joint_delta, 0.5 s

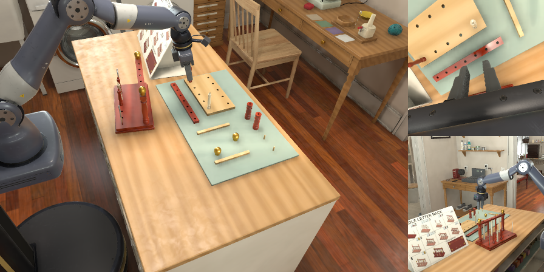R joints -8 52 53 -5 66 24, 678 76 185, 17 -5 -98, -24 -97 1, 25. Torso joints 575. Base. Camera 288 -871 891, 31 63 -71, 91 -40 4

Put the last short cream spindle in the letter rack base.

R535657287510559466500 B500500500
